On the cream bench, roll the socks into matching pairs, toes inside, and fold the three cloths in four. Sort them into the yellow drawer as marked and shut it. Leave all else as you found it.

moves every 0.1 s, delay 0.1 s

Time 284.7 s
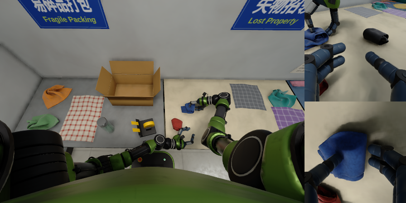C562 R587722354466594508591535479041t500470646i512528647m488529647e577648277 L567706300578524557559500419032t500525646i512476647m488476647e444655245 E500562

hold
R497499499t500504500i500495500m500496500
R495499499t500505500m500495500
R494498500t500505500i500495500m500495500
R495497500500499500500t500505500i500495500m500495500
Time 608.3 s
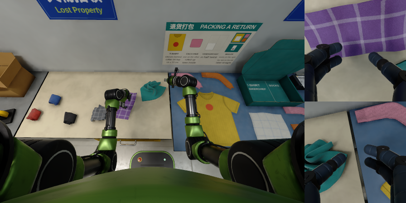C562 R541681390508579561599500486028t500476645i512522646m488522646e557653268 L455706356499600501545500589042t500530645i512471647m488471646e448655254 E500562

L492513503500483499500
L493516502500487500500
L494519502500491500500
L495522502500494500500
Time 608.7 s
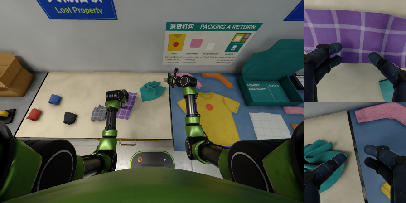C562 R541681390508579561599500486028t500476645i512522646m488522646e557653268 L452711358500600500525500597042t500530645i512471647m488471646e448655254 E500562

L496520501
L497515500501498500500
L499508500
L500503499500499500500
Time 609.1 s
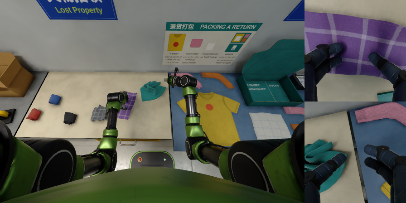C562 R541681390508579561599500486028t500476645i512522646m488522646e557653268 L450718359500600500520500598042t500530645i512471647m488471646e448655255 E500562

hold
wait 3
L500500499
L500501499
L500502499
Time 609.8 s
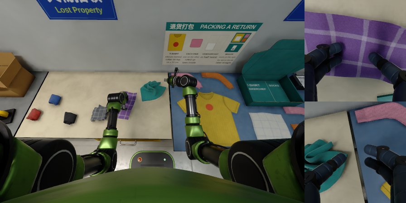C562 R541681390508579561599500486028t500476645i512522646m488522646e557653268 L450719359500600500519500598042t500530645i512471647m488471646e448655255 E500562

L500503499
L500503499
L500504499
hold
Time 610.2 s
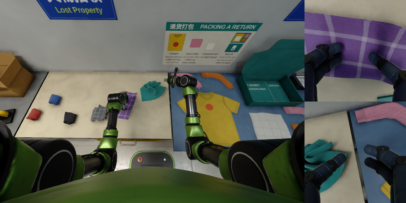C562 R541681390508579561599500486028t500476645i512522646m488522646e557653268 L450719359500600500519500598042t500530645i512471647m488471646e448655255 E500562

hold
hold
Lt500496500i500505500m500504500
hold
L500503498t500496500m500504500
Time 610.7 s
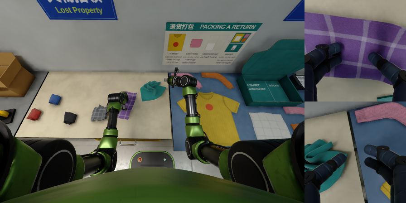C562 R541681390508579561599500486028t500476645i512522646m488522646e557653269 L450720359500600500519500598041t500529645i512471646m488471646e448655256 E500562

Lt500496500i500505500m500504500
Lt500496500m500504500
Lt500496500i500504500m500504500
Lt500496500i500504500m500504500
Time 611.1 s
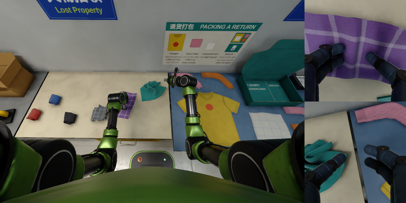C562 R541681390508579561599500486028t500476645i512522646m488522646e557653269 L450720359500600500519500598032t500525645i512476646m488476646e448655256 E500562

Lt500496500i500504500m500504500
Lt500496501i500504501m500504501
Li500504501m500504501
Lt500496500i500504500m500504500
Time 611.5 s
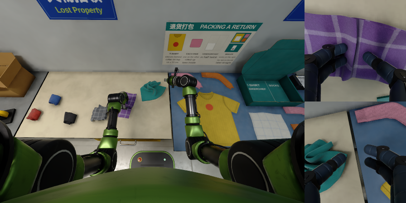C562 R541681390508579561599500486028t500476645i512522646m488522646e557653269 L450720359500600500519500598023t500520645i512480646m488480646e448655256 E500562

Lt500495500i500505500m500505500
Lt500495500i500505500m500505500
Lt500496500i500505500m500505500
Lt500496500i500505500m500505500
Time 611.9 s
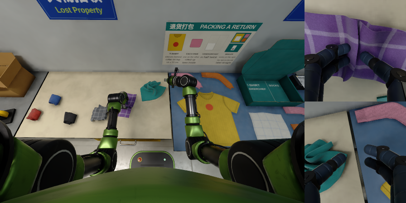C562 R541681390508579561599500486028t500476645i512522646m488522646e557653269 L450719359500600500519500598013t500515645i512485646m488485646e448655256 E500562

Lt500496500i500505500m500505500
Lt500496500i500505500m500505500
L500504498t500496500i500505500m500505500
Lt500495500i500505500m500505500
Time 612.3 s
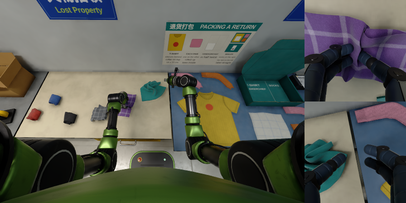C562 R541681390508579561599500486028t500476645i512522646m488522646e557653269 L450719359500600500519500598005t500512645i512489647m488490647e448655256 E500562

L500503498t500500501i500505500m500505500
Li500506500m500506500
Lt500500499i500506499m500506499
Lt500500499i500507499m500507499
Lt500493498i500505498m500505498
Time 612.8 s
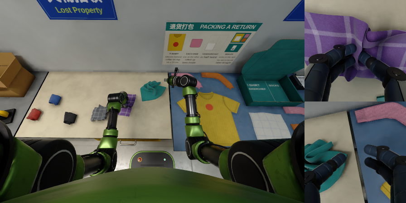C562 R541681390508579561599500486028t500476645i512522646m488522646e557653269 L450719359500600500519500598001t500513646i512494647m488495647e448655256 E500562

Lt500485494i500509495m500509495
L500503498t500479490i500514492m500514492
Lt500478489i500515492m500515492
hold
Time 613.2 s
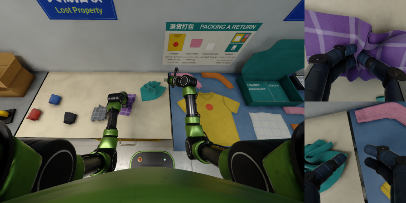C562 R541681390508579561599500486028t500476645i512522646m488522646e557653269 L450719359500600500519500598000t500511645i512494647m488496646e448655256 E500562

hold
hold
L500504498
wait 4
L499503497
hold
hold
hold
L500504498
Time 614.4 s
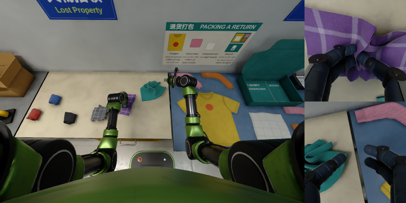C562 R541681390508579561599500486028t500476645i512522646m488522646e557653269 L450719359500600500519500598000t500511645i512494647m488496646e448655256 E500562

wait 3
L500503497
hold
hold
L499493497499501500500
L498484496499502500500
L498475497500503500500
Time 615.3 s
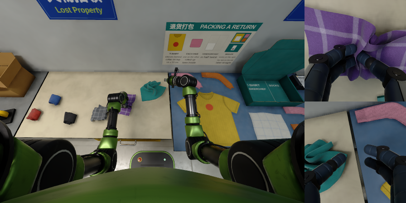C562 R541681390508579561599500486028t500476645i512522646m488522646e557653268 L450718359500600500519500598000t500511645i512494647m488496646e448655255 E500562

L498472497500503500500
L498471497500503500500
L499473497500503500500
L499481498
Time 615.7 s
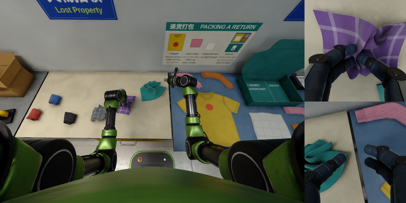C562 R541681390508579561599500486028t500476645i512522646m488522646e557653268 L450709358500600500523500597000t500510645i512494647m488496646e448655254 E500562

hold
L500497499
hold
hold
hold
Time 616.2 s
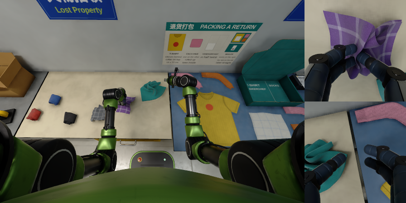C562 R541681390508579561599500486028t500476645i512522646m488522646e557653268 L449705358500600500524500597000t500510645i512494647m488496646e448655254 E500562

hold
L499494497500501500500
L498487495500502500500
L496478493500504500500
L494472491500505500500
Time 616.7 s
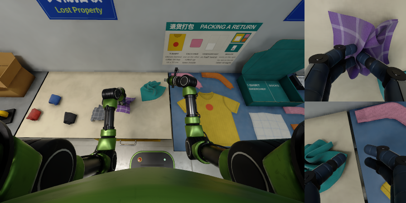C562 R541681390508579561599500486028t500476645i512522646m488522646e557653268 L449703357500600500526500597000t500510645i512494647m488496646e448655254 E500562

L493469488500507500500
L491470485499507500500
L489476480498510501500
L487482476497512502500
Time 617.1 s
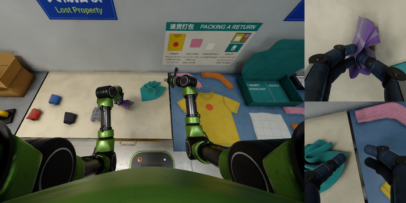C562 R541681390508579561599500486028t500476645i512522646m488522646e557653268 L446692353500600500534500594000t500510645i512494647m488496646e447655252 E500562

L485488472496514502500
L484491470495515502500
L483493470495515502500
L483494470495514503500
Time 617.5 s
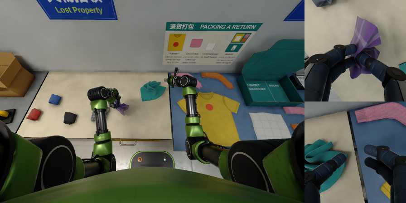C562 R541681390508579561599500486028t500476645i512522646m488522646e557653268 L441688343497600495549505587000t500510645i512494647m488496646e448655249 E500562

L483495470495514503500
L483497470495514503500
L482498470496514503500
L482500470496513504500
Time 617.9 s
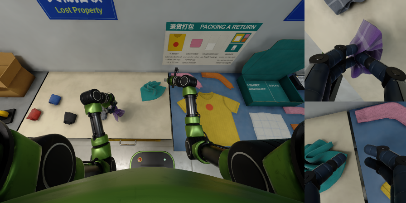C562 R541681390508579561599500486028t500476645i512522646m488522646e557653268 L435687333492599491563512577000t500509645i512496646m488496646e448655245 E500562

L482501470496513504500
L482502472495513504500
L485502476496511503500
L488501481497508503500
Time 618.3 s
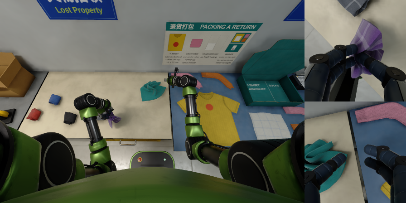C562 R541681390508579561599500486028t500476645i512522646m488522646e557653269 L428687323486598488574518565000t500509645i512496646m488496646e450655241 E500562

L493500488498505502500
hold
hold
hold
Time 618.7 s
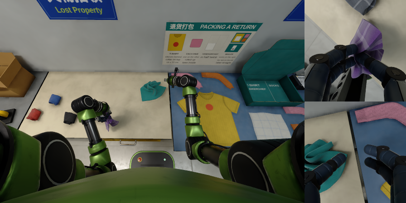C562 R541681390508579561599500486028t500476645i512522646m488522646e557653269 L425688319484598487577521560000t500509645i512496646m488496646e451655239 E500562

hold
hold
hold
hold
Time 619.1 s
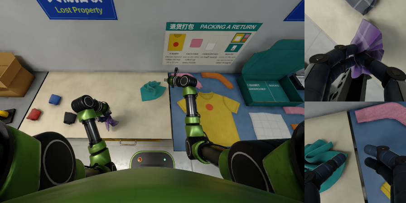C562 R541681390508579561599500486028t500476645i512522646m488522646e557653269 L425688319484598487577521560000t500509645i512496646m488496646e451655239 E500562

hold
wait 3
L502501502499500501500t500482491
L504503506498500502500t500483492i500513494m500513494
L506506510497501504500
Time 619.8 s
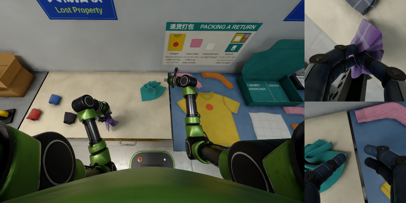C562 R541681390508579561599500486028t500476645i512522646m488522646e557653269 L426688320483598486577522560000t500509645i512496646m488496646e451655239 E500562

L508508514496501506500t500484492i500512494
L509509516496501507500m500512494
L510509517495501507500
L510510516495501506500t500485493
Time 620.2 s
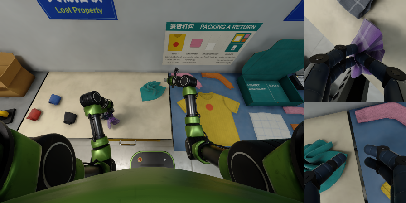C562 R541681390508579561599500486028t500476645i512522646m488522646e557653269 L428691324476595481576531558000t500509645i512496646m488496647e449655243 E500562

L510510516495500506500i500511495
L510511515496499506500
L510511514496498506500
L510512514497497505500
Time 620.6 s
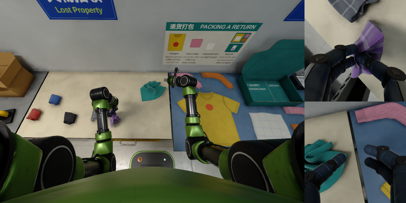C562 R541681390508579561599500486028t500476645i512522646m488522646e557653268 L432695330469592475573540556000t500509645i512496646m488496647e447655250 E500562

L511512514496497505500
L511512514496497505500
L511513513496497505500
L510513513497496505500
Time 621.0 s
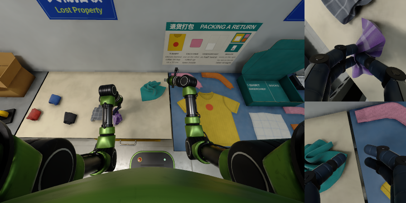C562 R541681390508579561599500486028t500476645i512522646m488522646e557653268 L435699335464588469568548556000t500509645i512496646m488496647e447655256 E500562

L510513513496496505500
L510513513496495505500
L511513513496494504500
L511514512496494504500
